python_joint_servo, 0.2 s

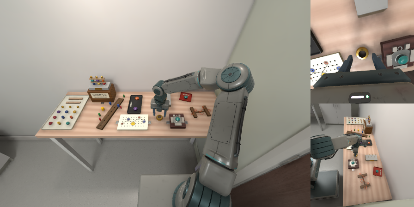R joints 28 53 60 107 -57 56 -112, 538 120 43, 0 0 -100, -17 -99 0, 60. Torso joints 533. Head 0 46. Camera 4 150 696, 70 0 -72, 0 -100 0
arm.servo_j([0.495, 0.929, 1.050, 1.873, -0.992, 0.979, -1.955])
arm.gripper.move(0.060)
torso.move(0.533)
head.move(-0.002, 0.798)

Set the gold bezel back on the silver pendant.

arm.servo_j([0.486, 0.942, 1.034, 1.875, -1.007, 0.964, -1.945])
head.move(-0.003, 0.798)
